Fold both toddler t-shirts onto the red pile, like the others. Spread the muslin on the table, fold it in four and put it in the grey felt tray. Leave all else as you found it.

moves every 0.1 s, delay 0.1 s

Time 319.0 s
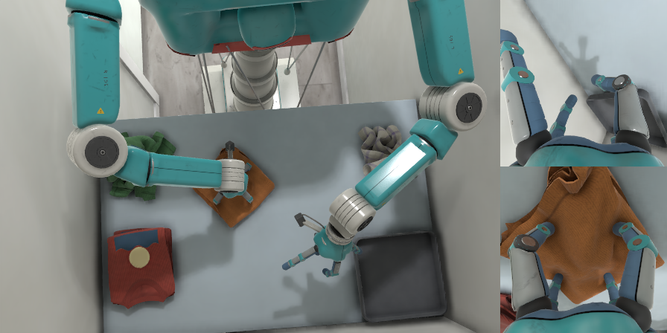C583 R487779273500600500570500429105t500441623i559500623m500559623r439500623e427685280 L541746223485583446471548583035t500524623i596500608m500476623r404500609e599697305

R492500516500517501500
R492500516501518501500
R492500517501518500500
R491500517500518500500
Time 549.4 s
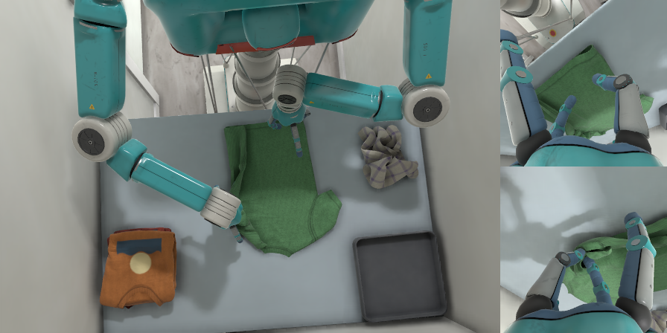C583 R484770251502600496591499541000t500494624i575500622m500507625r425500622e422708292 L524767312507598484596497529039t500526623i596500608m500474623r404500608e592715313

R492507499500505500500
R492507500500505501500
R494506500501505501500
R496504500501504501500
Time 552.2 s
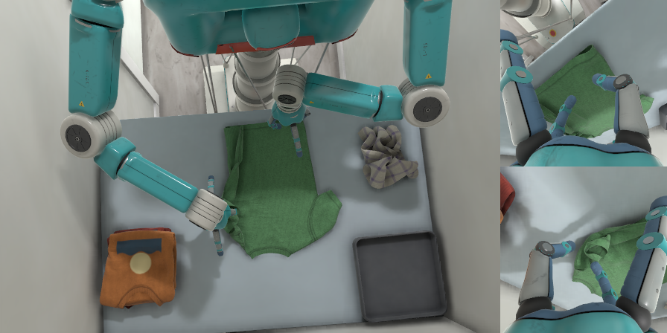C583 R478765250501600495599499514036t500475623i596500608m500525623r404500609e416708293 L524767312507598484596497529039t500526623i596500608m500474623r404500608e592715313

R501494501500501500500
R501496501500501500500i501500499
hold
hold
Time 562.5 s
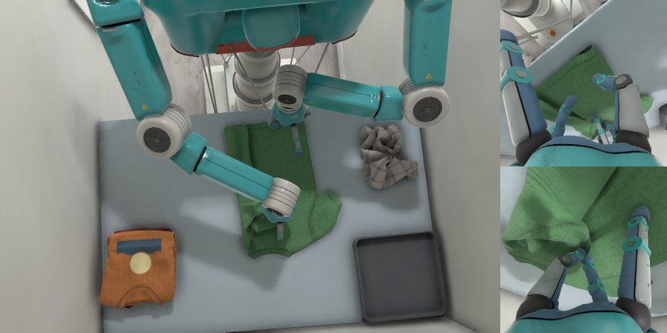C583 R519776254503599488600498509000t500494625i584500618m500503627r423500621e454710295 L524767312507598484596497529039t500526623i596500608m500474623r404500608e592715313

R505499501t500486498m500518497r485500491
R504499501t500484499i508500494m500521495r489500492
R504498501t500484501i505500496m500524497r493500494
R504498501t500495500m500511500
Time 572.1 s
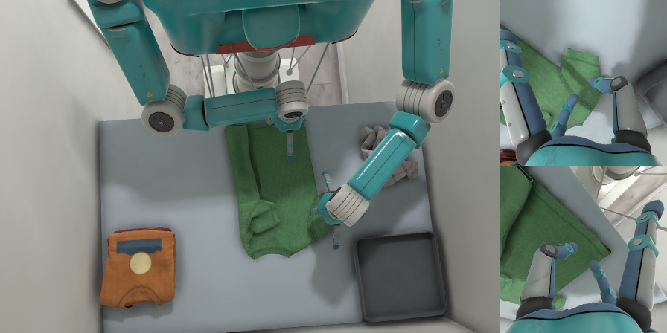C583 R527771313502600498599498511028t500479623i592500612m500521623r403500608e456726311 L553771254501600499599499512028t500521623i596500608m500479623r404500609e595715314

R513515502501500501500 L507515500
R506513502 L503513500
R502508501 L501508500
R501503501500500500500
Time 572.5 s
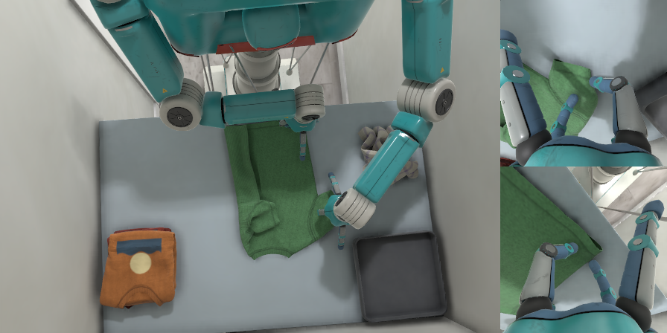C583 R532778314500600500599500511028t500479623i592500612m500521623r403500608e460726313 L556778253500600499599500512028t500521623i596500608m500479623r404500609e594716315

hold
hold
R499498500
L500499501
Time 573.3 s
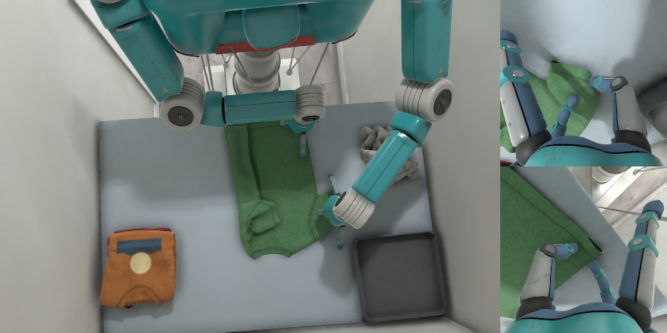C583 R533779314500600500599500511028t500479623i592500612m500521623r403500608e460726314 L556779253500600499599500512028t500521623i596500608m500479623r404500609e594716315

R500502500 L500502501
R500501501 L500502501
R499501501 L500501500
R499502501 L500501500
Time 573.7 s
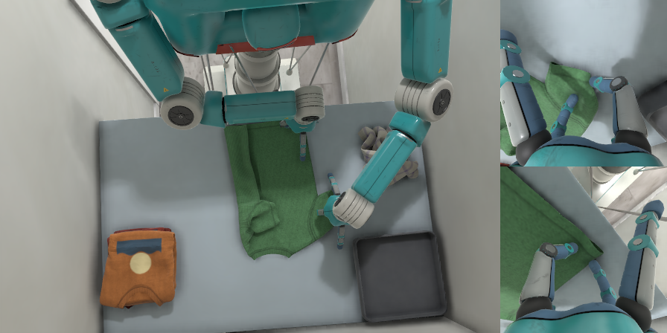C583 R533780314500600500599500511028t500479623i592500612m500521623r403500608e460726314 L556780253500600499599500512028t500521623i596500608m500479623r404500609e593717315

R500502500 L500502501
R500501500 L500502501
R500501500 L500502501501500500500
Lm500499501
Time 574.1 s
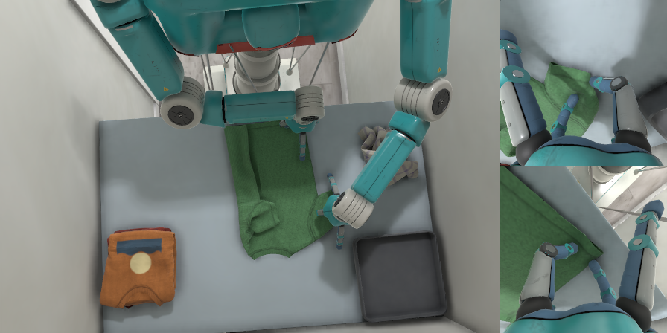C583 R533780314500600500599500511027t500480623i592500612m500520623r403500608e460726314 L556781253500600499599500512027t500521623i596500608m500481622r404500609e593717315

Lm500497502
Lt500496499i499500501m500502500r501500501
Rt500501500m500498500 Lt500492497i496500503m500509497r503500503
R499501500t500504500m500495500 L500501501t500482491i495500504m500523488r504500503
R498501500 L499501501t500474482i495500504m500534474r505500504
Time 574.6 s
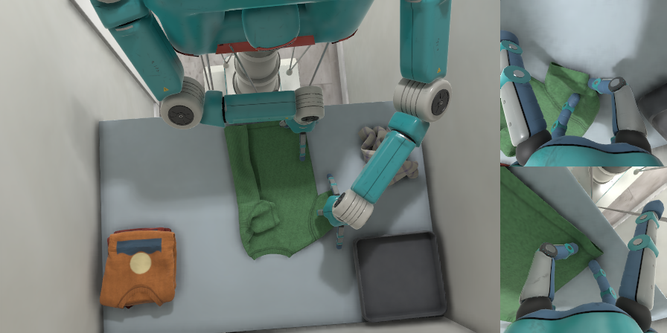C583 R533780314500600500599500511026t500480623i592500612m500520623r403500608e460726314 L556781253500600500599500512017t500515621i594500610m500485620r405500610e593717315

R497501500t500504500m500496500 L498500500t500474480i495500504m500534469r505500504
R496501500t500503501m500496501 L497500500t500478483i495500504m500529474r505500504
R497502500t500503501m500496501 L497501500i494500504r505500504
R497502501t500503501m500496501 L497501501i494500504m500529473r506500504
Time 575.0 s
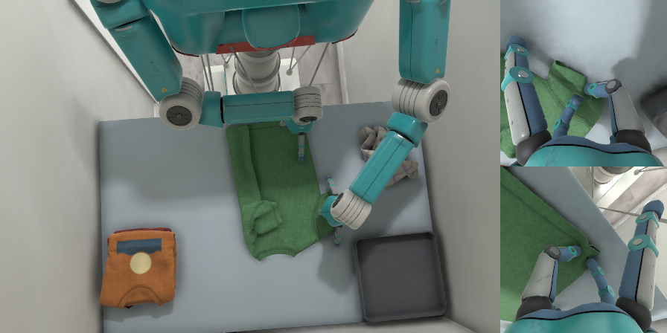C583 R532780314500600500599500511013t500486623i592500612m500513623r403500608e459727314 L555782253500600500599500512002t500508618i588500615m500493617r412500615e592717315

R497502501t500504500m500495500 L498501501t500477481i494500504m500530472
R496502500t500504500m500495500 L498502500t500476481i494500503m500530472r502500501
R496501500t500504500m500495500 L497502500t500475481i494500503r503500502
R497501500t500503501m500495500 Li494500503m500531471r504500502
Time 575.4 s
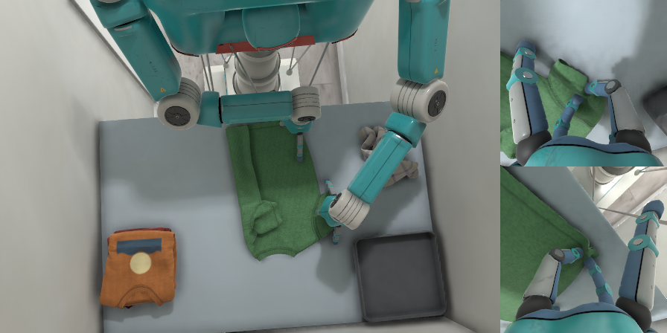C583 R530780314500600499599500511003t500491622i592500612m500508623r403500608e458727314 L554782253500600500599500512002t500508619i581500619m500493617r416500618e591717314

R497502500t500504501m500495500 L498502501t500475480i496500502
Rt500504500m500497500 L498502501i496500502m500532470r502500501
Rt500504498m500493496 Lt500475479m500532469r502500501
Rt500518488i502500498m500472480r504500503 L499501501r503500501
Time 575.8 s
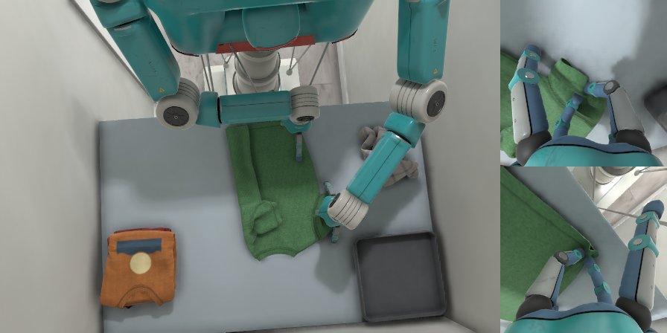C583 R530780314501600499599500511001t500493624i592500612m500508624r403500608e457727314 L553781253500600500599500512002t500508620i577500621m500493618r420500620e591717314

R499502500t500529476i499500500m500460461r505500504
R499502500t500533470i497500502m500457450r505500504
Ri496500503m500457450r505500504 Lr502500501
Rt500532470r505500504 Lr502500501
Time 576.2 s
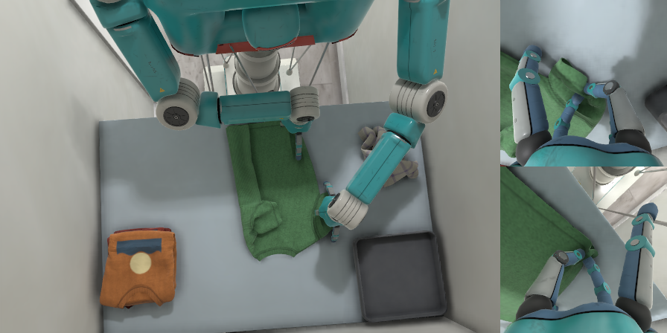C583 R530780314500600500599500511000t500494623i587500616m500507624r409500612e457727314 L553781253500600500599500511002t500508620i576500621m500493618r423500621e591717314

Ri499500501r505500504
R499500500r506500504 L500498501
R498498500500500500500r506500504 L499494501
R498494500501500498500r506500504 L497488500
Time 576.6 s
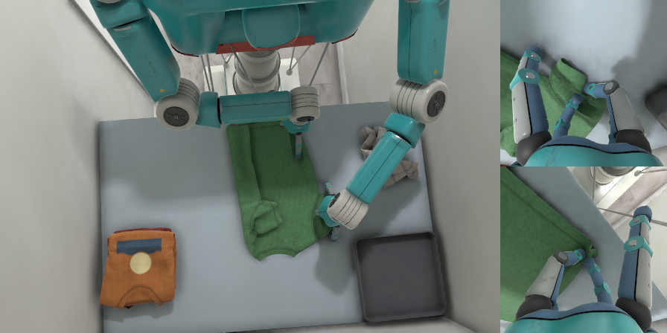C583 R530780314500600500599500511000t500494623i585500617m500507624r415500617e457727313 L553781253500600500599500511002t500508620i576500621m500493618r424500622e591717314

R498490500501500497500r506500503 L496482499m500533468
R497488500501500496500i499500500r505500503 L493479499500501500500
R497489500501500495500 L491478500
R496491500501501494500r504500502 L487479499499500500500
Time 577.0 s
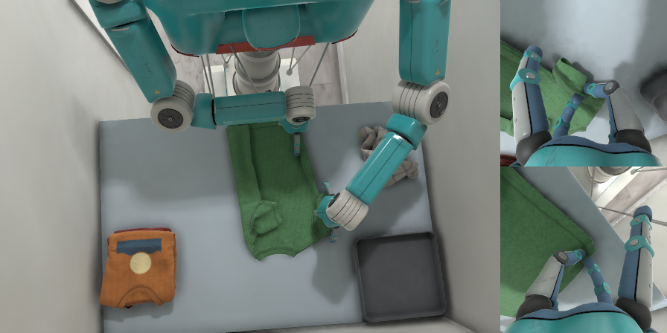C583 R529776313506600501599494511000t500494623i584500618m500507624r421500620e453728312 L550773253500600500599500511001t500508620i576500622m500493618r424500622e591715313

R496492500500500494500i496500502r502500501 L484479498497500501500
R495493500500500494500i495500503 L481481498497500501500
R495493500501500493500i494500503r501500500 L479484498498500501500
R494495500501500493500 L477489498498500501500
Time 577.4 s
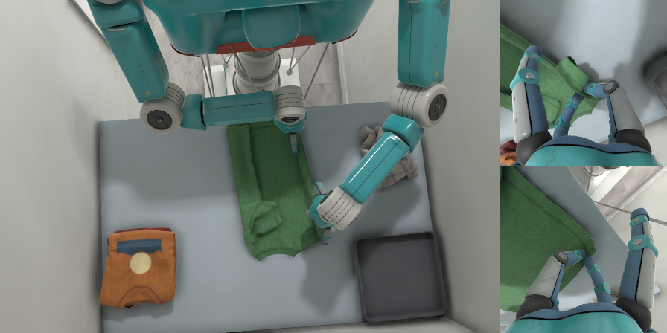C583 R527774313514599502598486511000t500494623i581500620m500507624r423500621e448729312 L544766252499600497599501511001t500508620i576500622m500493619r424500622e589713311

R493498500501500493500r501500500 L477494498497500501500
R494499500501500492500i497500501r501500500 L477499498497500501500
R494500500501500492500 L477502498497500502500
R493501499501500492500 L475503497497500502500
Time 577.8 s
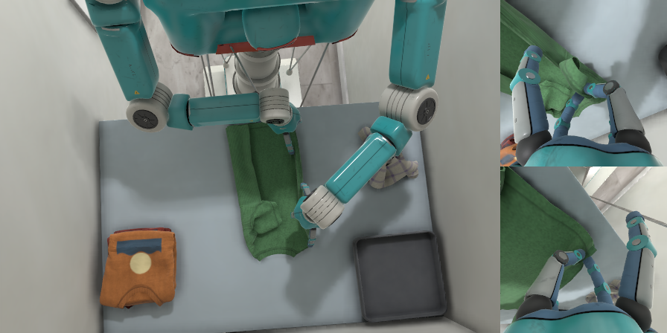C583 R525773313527596504596473511000t500494623i576500622m500507624r424500622e438731314 L532765250497600493599504510001t500508620i576500622m500493619r424500622e582713309

R493501499500500492500 L476505497497500502500
R493502500500500491500 L477506498497500502500
R494503501501500490500 L480508499497500501500
R494505501501500491500 L482510499497500501500
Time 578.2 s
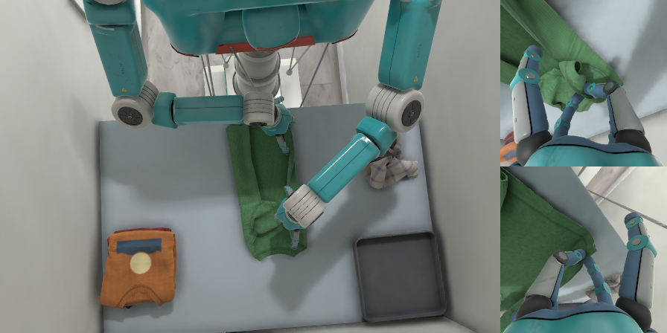C583 R522774312539592505591460510000t500494623i575500622m500507624r425500622e429733317 L522768249495599489599507510001t500508620i576500622m500493619r424500622e574713309

R494506500501500492500 L485512498
R496505500501500493500 L489511499498500501500
R497504501501500495500 L493508500
L497504500
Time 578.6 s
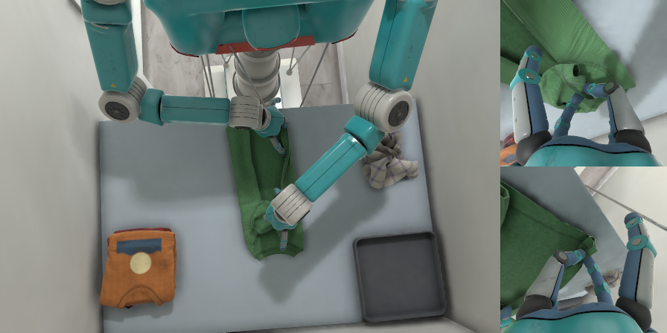C583 R520777312549587506587451509000t500494623i575500622m500507624r424500621e423734320 L517773248493599486599508510001t500508620i576500622m500493619r424500622e569713309

R499500500
hold
hold
R500497501499500505500 L499499501500500501500
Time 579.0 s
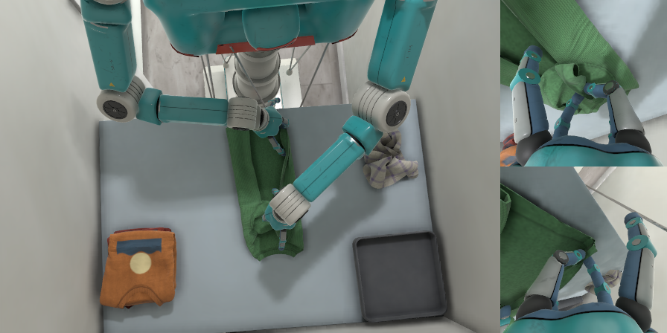C583 R520777312549587506587451509000t500494623i575500622m500507624r424500621e422734320 L517773248493599486599508510001t500508620i576500622m500493619r424500622e569713309

R499496501498500509500t500524479i504500498m500463463r496500499 L498499500501500502500t500480484i504500499m500527476r497500498
R500496501498500511500t500504493i513500493m500486487r490500495 L498500500502500502500t500496496i512500493m500509494r488500494
R500497501498500512500t500484500i517500490m500513498r486500492 L497500500501500502500t500511502i519500488m500490503r485500491
R500498501498500512500t500480501i515500490m500520500r485500490 L497499500501500502500t500514503m500485504
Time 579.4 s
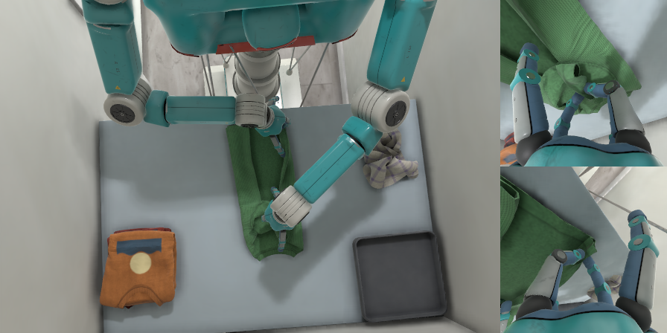C583 R520776312535594504593465511002t500491621i585500617m500506621r417500618e429732316 L516774248491599488599511510004t500510620i585500617m500493618r414500617e568713309

R501499501499500512500t500479502i511500492m500524502 L498499501t500515504m500482505r493500494
R501499501499500512500t500490501m500515502r492500493 L498499500501500501500t500508502i504500496m500489503r494500496
R501499501499500512500t500498501m500505501 L497499500t500502501i502500498m500496502r494500495
R501499500498500512500i501500499 Lt500499500
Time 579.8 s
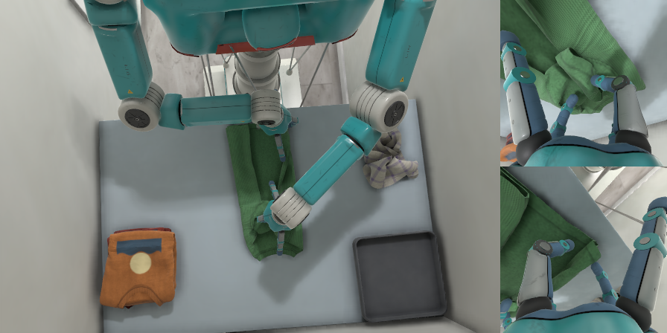C583 R519776312520598502597480511041t500473623i596500609m500527623r406500610e435731314 L515774248489599489599512510033t500524623i595500610m500478623r410500614e567713309

R501500501498500512500t500501500 L498499501500500501500t500498500i503500497m500501500r495500496
R502500501499500512500 L498499501
R503500501499500511500i501500499 L497499501
Ri502500498r500500501
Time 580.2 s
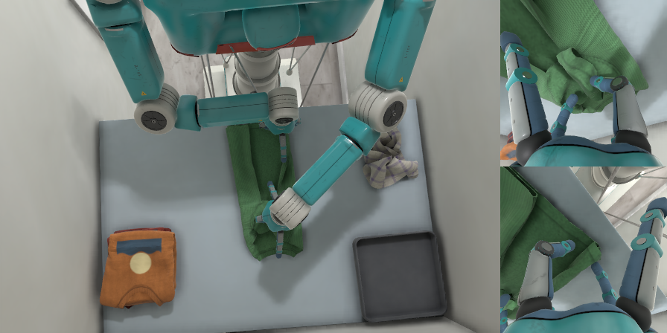C583 R520777312500600500599500511039t500474623i595500610m500526623r404500608e447728311 L514774248488599489599513510030t500522623i594500611m500478623r404500609e566712309

R500499501500500502500
hold
R500499500
hold
R498499500
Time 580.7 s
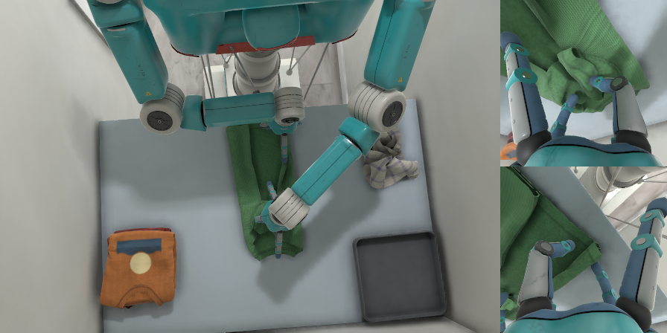C583 R520777312498600500599502511039t500474623i595500610m500526623r404500609e448728311 L513774248488599489599513510030t500522623i594500611m500478623r404500608e566712309

R496499500500500501500 L499498500
R493500500 L497498500
R491499500499500502500 L495498500500500501500
R489499500499500502500 L495498500
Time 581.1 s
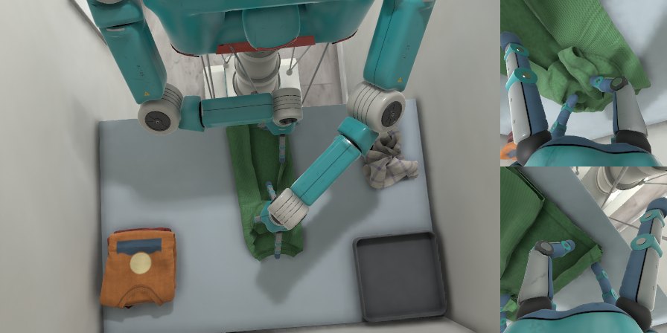C583 R517777312497600499599503511039t500474623i595500610m500526623r404500609e446728311 L512774247488599489599514510030t500522623i594500611m500478623r404500608e565712308

R488499499500500502500 L495498500500500501500
R487499499500500502500 L493498500500500502500
R487498499500500502500 L492498499
R488497500500500502500 L492497499500500501500
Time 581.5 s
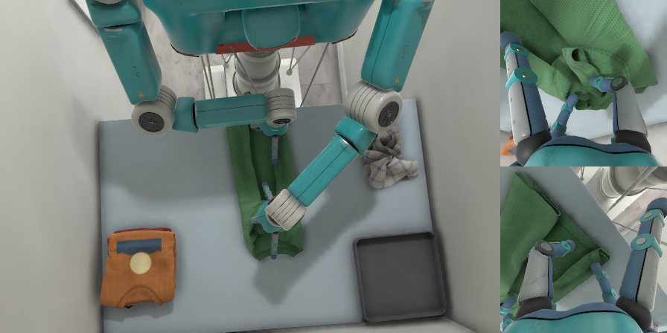C583 R512777311494600499599506511039t500474623i595500610m500526623r404500609e442728310 L509774247485598489598516510030t500522623i594500611m500478623r404500608e563711308

R488497499500500502500 L493496500500500501500
R489494499 L494494500
R490492499500500499500 L495492500
R492490500500500498500 L496490501
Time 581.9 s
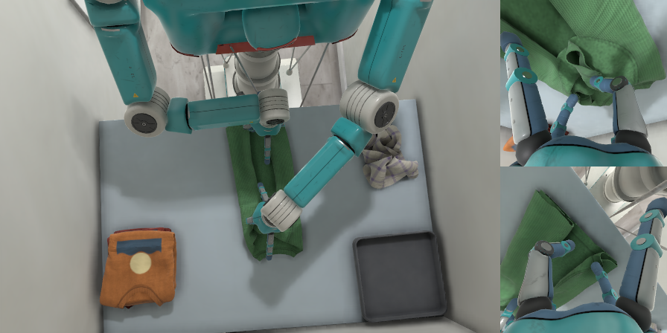C583 R507775311493600499599507511039t500474623i595500610m500526623r404500609e438728310 L507772247485598489598517510030t500522623i594500611m500478623r404500608e561710308

R494489500500499498500 L499489501501499499500
R496489500500499497500 L502488501
R497488499500499497500e492494492 L502487502500498499500
R498489500501498497500e493491489 L503487502500498498500
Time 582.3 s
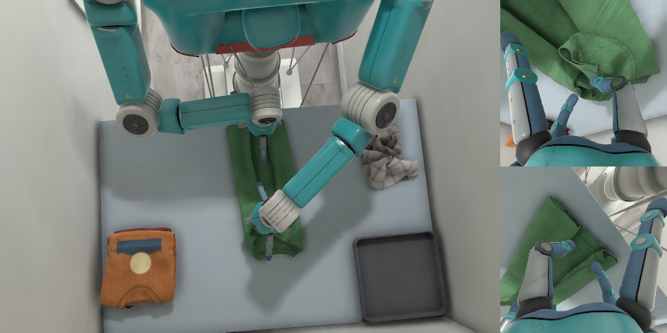C583 R505771310497600499599503512039t500474623i595500610m500526623r404500609e434727308 L507767247486598490598515512030t500522623i594500611m500478623r404500608e562709307

R499489500500498497500r500500499e495492490 L505488502
R499492501500499498500e496495495 L504491502501499499500
R500493501r499500499 L503494502
L501495501
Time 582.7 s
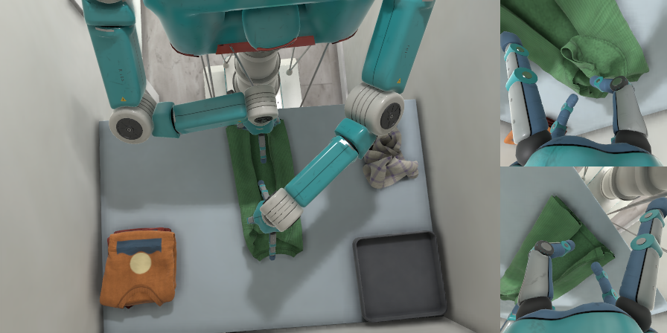C583 R505767310500600500599500514039t500474623i595500610m500526623r405500609e433724305 L508763248488599491598513514030t500522623i594500611m500478623r404500608e564708306

hold
hold
Rt500504500m500495500 L503497502t500496500i502500498m500504500
R499499501500499500500t500505500 L507495504500499499500t500495500m500505500
R498498500500498500500m500495500 L511493507501498498500t500495500m500505500
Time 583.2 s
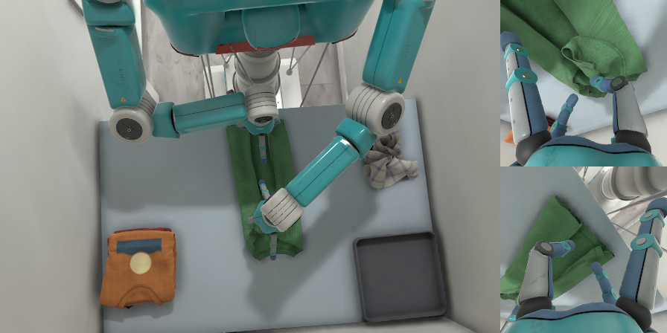C583 R505767310500600500599500514035t500476623i595500610m500524623r403500608e433724305 L509763248488599491598513514027t500520623i594500611m500480623r404500608e566709306

R497497500500497499500t500501500i501500499m500498500 L514493509502498498500t500495500m500505500
R496497500500496499500t500507497m500489495r502500502 L516495511502498498500t500496498m500506497
R495497500500495500500t500502500m500498500r501500500 L518497512502498498500t500487493i501500499m500519490r502500502
R494497499500493500500t500506498i501500499m500490496r502500502 L519501513502498498500t500497499i503500498m500505498r501500500
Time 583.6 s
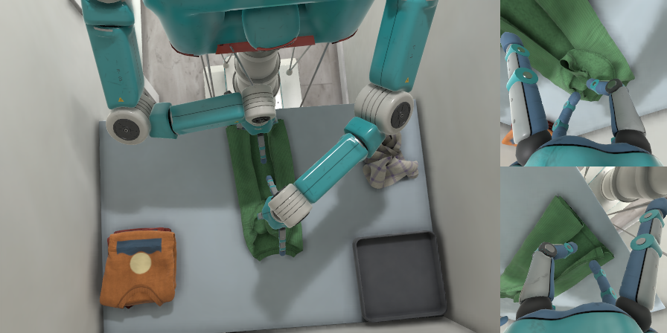C583 R503767310501600500598499520023t500481622i594500610m500517622r404500609e431723304 L516761252491599493598510517014t500514622i593500611m500486622r404500609e572712308

R493497499500492499500t500511495i498500501m500484492r504500504 L519506514502498498500t500491496i501500499m500512494r502500502
R492497499500491499500t500501500i502500498m500498500r499500499 L516510513502498498500t500489493i498500501m500516489r504500503
R492496499500490499500t500496503m500508504 L510513511501498499500t500502501i502500498m500498502r498500498
R492496499500490499500t500492504i506500495 L503518508t500507504m500490506r497500497
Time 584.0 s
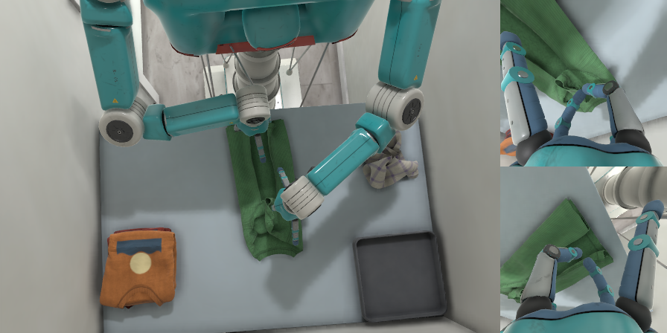C583 R500766309502600500595498532008t500487620i592500612m500509619r406500611e427721302 L523764257494600495598507521000t500506619i593500611m500497617r408500612e578716312

R492497499500490500500m500508503 L497521505
R492498499500491500500i503500497 L490515502
R493499499500491499500 L485508500500500501500
R493499500499492499500 L480504499500500502500
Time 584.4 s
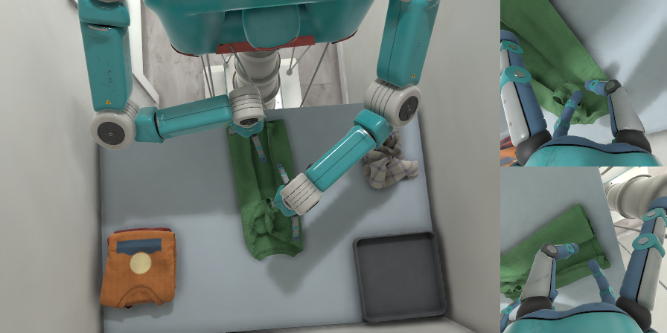C583 R497765308502600500589498545025t500481623i596500609m500519623r404500608e423719300 L521772259494600496597507521012t500513623i596500609m500488623r404500609e574718313

R494499500499492499500 L475503499
R494499500500492499500 L474503498500500502500
R494499500500492499500 L476504498
R495498500500492500500 L481499498500500501500
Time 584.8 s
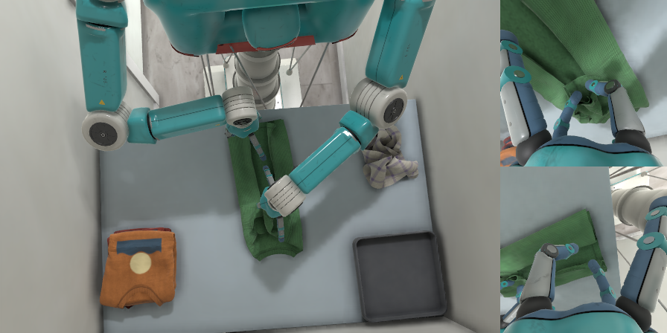C583 R494765308504600500584497555025t500481623i596500608m500519623r404500608e420717299 L512774258492600496597509522012t500513623i596500609m500487623r404500608e567716312

R495498500500491500500 L486493499500500501500
R495499500499491500500 L493485500500499501500
R495499501499492499500 L499479501500497500500
R497499501500493499500 L504478501500496500500
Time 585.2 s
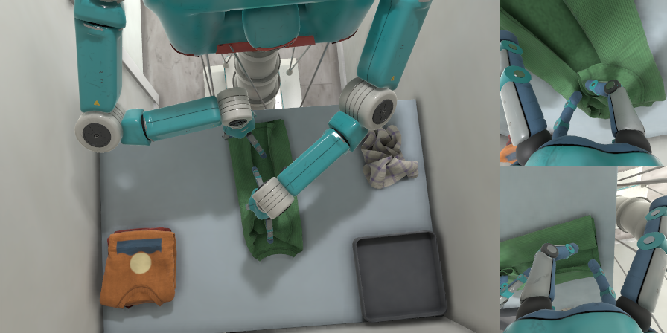C583 R492765308504600500575497566025t500481623i596500608m500519623r404500608e417715298 L506770257490599496597510523013t500513623i596500609m500487623r404500608e563713310

R498499500500495499500 L506480502500496500500
R499499500499496499500 L507486502501497500500
R499499501499497500500 L505490502
L503494501500499500500
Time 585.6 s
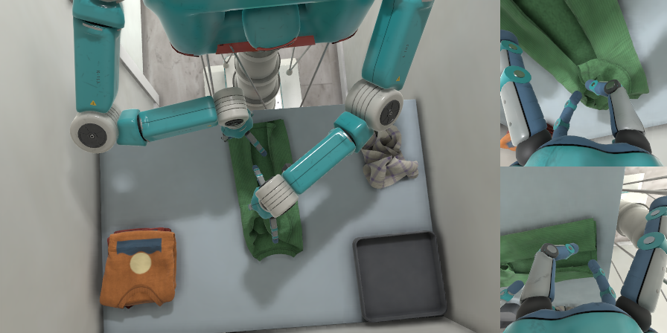C583 R491765308506600499569496572025t500481623i596500608m500519623r404500608e416714298 L508763258491600497596510527013t500513623i596500609m500487623r404500608e566713310

hold
hold
hold
Le505496496
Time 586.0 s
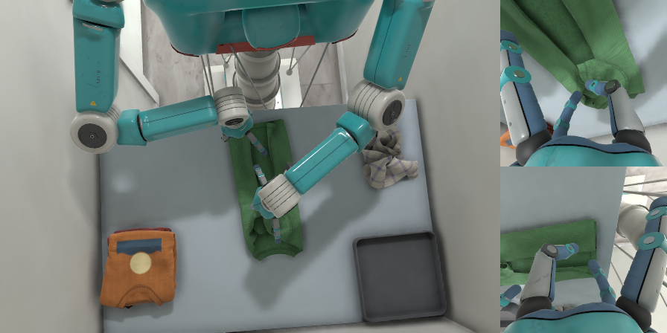C583 R491765308505600499569497572025t500481623i596500608m500519623r404500608e416714297 L509763258491599496595510528013t500513623i596500609m500487623r404500608e566713310

Le510489490
Le512484487
Le511482487
Le510480487
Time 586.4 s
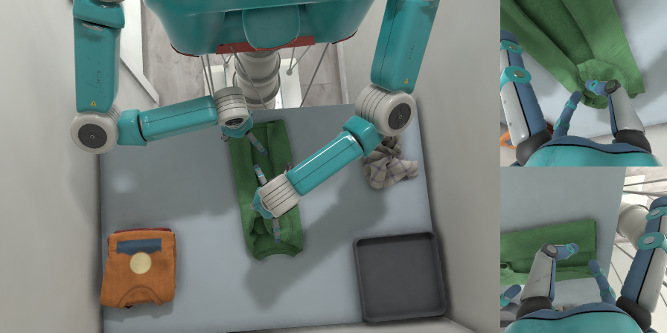C583 R491765308505600499569497572025t500481623i596500608m500519623r404500608e416714297 L509763258491599496595510528013t500513623i596500609m500487623r404500608e571707305

L501499500e509479487
Le507479488
Le504485492
hold
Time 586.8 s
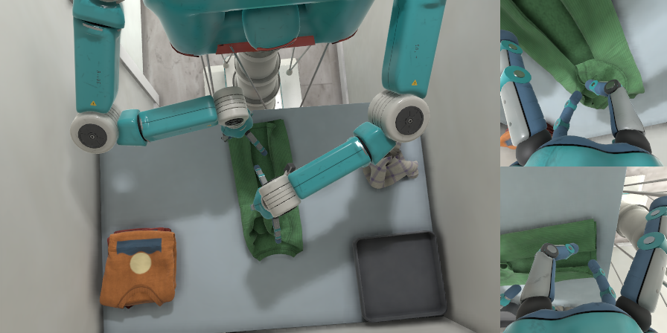C583 R491765308505600499569497572025t500481623i596500608m500519623r404500608e416714297 L509763258491599496595510528013t500513623i596500609m500487623r404500608e573699300

hold
R500498501500498500500 L503498501500497501500t500504500m500496500
R500498501500495500500 L506497502500494501500t500506500m500494500
R499498500500492500500 L511497503501491501500
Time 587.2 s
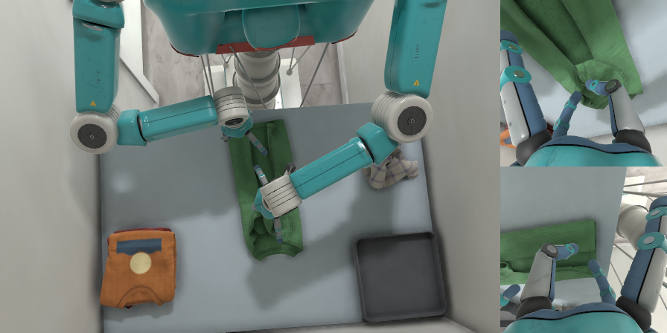C583 R491765308505600499567497574025t500481623i596500608m500519623r404500608e416713297 L510762258490599496594511532018t500516623i596500609m500485623r404500608e575699300

R498498500500489500500 L514497505501489501500
R498498500499487500500 L515497506501486501500
R498499501499486500500 L515497507502484501500
R498499501499485500500 L514498508502483502500
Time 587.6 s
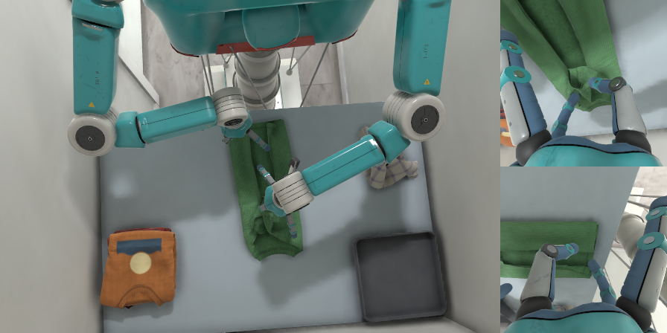C583 R490765308505600500552498585025t500481623i596500608m500519623r404500608e416711295 L516762260489599496585511551024t500519623i596500609m500481623r404500608e583701302

R498498501499485499500 L512498508502483502500
R498498501499486499500 L510498509502484501500
R498499501500487500500 L508498509502484500500
R498500500500487500500 L508499511502484500500
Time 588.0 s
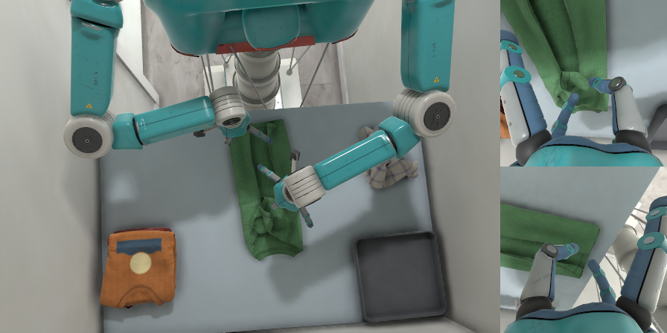C583 R490765308506600500535498594025t500481623i596500608m500519623r404500608e415708294 L521761263488599496572511568024t500519623i596500609m500481623r404500608e587704304

R499500500499487499500 L507500513502484500500
R499500501499487499500 L506500514503483500500e509505505
R498500502499487500500 L504499514503483500500
R499500501499487500500 L503500515502484500500
